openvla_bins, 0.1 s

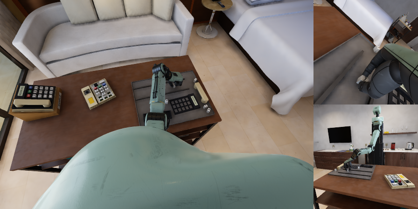R 133 -151 1020, 4 48 88, 93 -35 15, 2, tips 20 41 148, 21 72 149, 8 52 86, -13 48 77. Base. Head -20 60. Camera 1646, 0 -49 -87

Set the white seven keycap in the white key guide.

128 128 127 128 128 128 0 128 129 127 129 127 127 128 128 127 128 128 128 128 128 128 128 128
